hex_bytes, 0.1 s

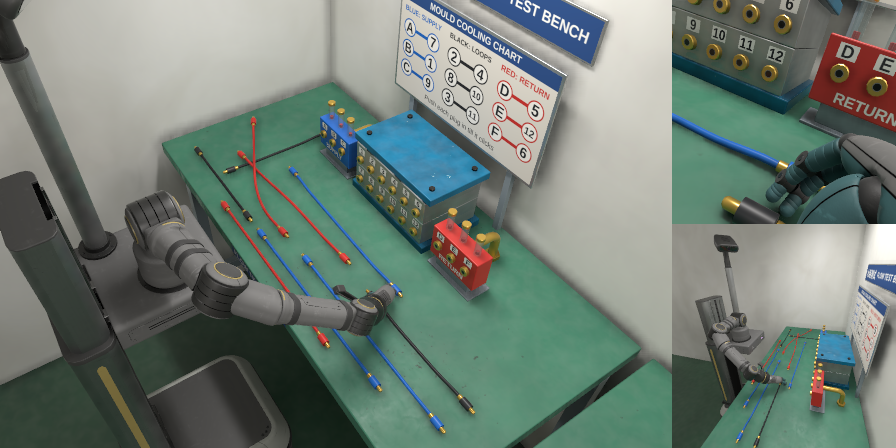R 92 1176 878, -18 86 47, 82 -13 55, 26, tips 13 20 105, 20 59 106, 5 59 105. Base. Camera 1190, 0 72 69, 100 0 0

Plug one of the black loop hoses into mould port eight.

800800800800800800B9980C83F7FD7FF7D18018007D77FB800800800
